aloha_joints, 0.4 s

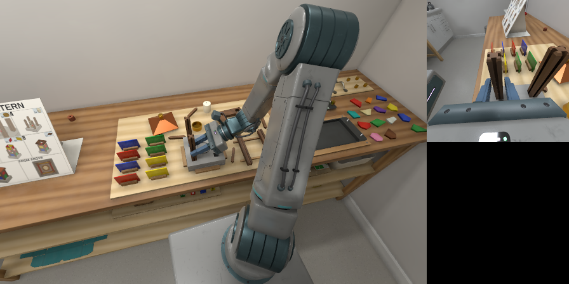R joints 34 30 17 133 62 61 -157, 414 80 117, 5 88 -47, 100 -6 0, 29. Torso joints 527. Camera -4 128 682, 59 -18 -78, -29 -96 0
[0.589, 0.519, 0.298, 2.320, 1.083, 1.062, -2.741, 0.27, 0.527]

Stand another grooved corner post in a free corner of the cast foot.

[0.630, 0.486, 0.269, 2.304, 1.027, 1.118, -2.706, 0.27, 0.527]
